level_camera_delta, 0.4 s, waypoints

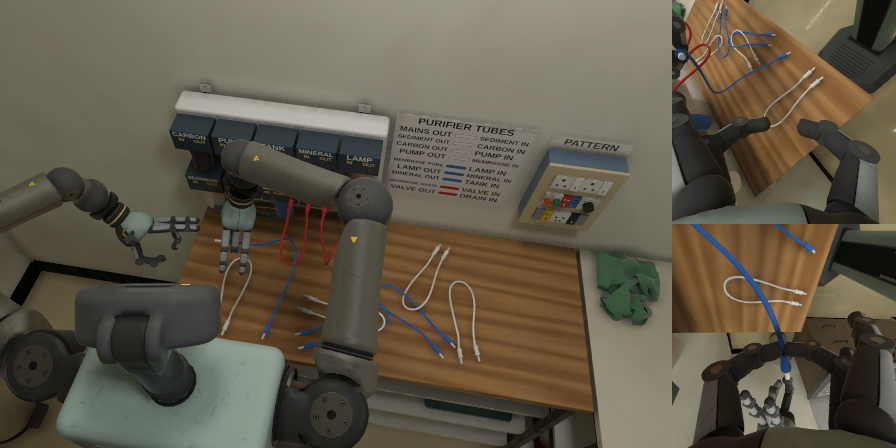R -233 1063 659, -22 95 -20, 8 -19 -98, 0, tips 0 -11 129, 23 77 145, 0 7 130, -23 77 146. L -396 1104 652, 65 72 -23, -72 49 -49, 28, tips 0 23 129, 23 -102 129, 0 -22 131, -23 -102 129. Base. Camera 1329, 1 83 56, 100 -2 0

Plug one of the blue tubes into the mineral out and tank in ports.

R500440510497534498499t500511493i500500500m500485490r500500500 L508506500480487492501t500501500i500501501m500500500r500500500 B500499500
